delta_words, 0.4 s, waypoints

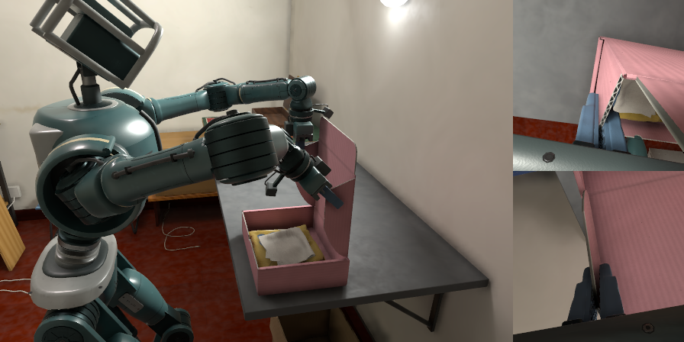R 184 423 795, 69 71 14, -20 0 98, 5. L 125 424 1058, 1 100 0, 11 0 -99, 3. Base. Camera 666, 0 40 92, 100 0 0

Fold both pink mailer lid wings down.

R away 6 cw 7 open 2 L near 8 ccw 6 open 2 B500500500
